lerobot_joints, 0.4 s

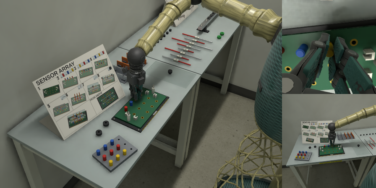R joints 99 38 64 102 93 68 -73, 741 -140 54, 0 1 -100, -71 -70 -1, 11. Torso joints 709. Camera 549 1049 1058, 11 -76 -64, -99 -15 1
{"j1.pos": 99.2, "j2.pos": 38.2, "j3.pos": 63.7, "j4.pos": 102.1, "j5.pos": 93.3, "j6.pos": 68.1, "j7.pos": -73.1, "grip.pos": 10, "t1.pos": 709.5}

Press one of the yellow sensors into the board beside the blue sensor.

{"j1.pos": 98.4, "j2.pos": 38.0, "j3.pos": 63.3, "j4.pos": 101.8, "j5.pos": 92.4, "j6.pos": 67.1, "j7.pos": -85.6, "grip.pos": 0, "t1.pos": 709.5}
